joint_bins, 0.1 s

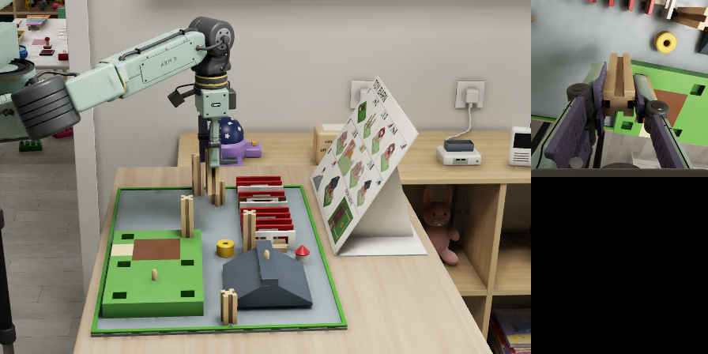R joints 60 107 -73 109 112 -100 30, 663 -17 189, 1 0 -100, 39 -92 0, 23. Torso joints 605. Base. Camera 971 -1671 815, -11 92 -37, 99 13 2

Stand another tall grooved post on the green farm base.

140 128 137 138 133 125 133 1 128 128 128 128
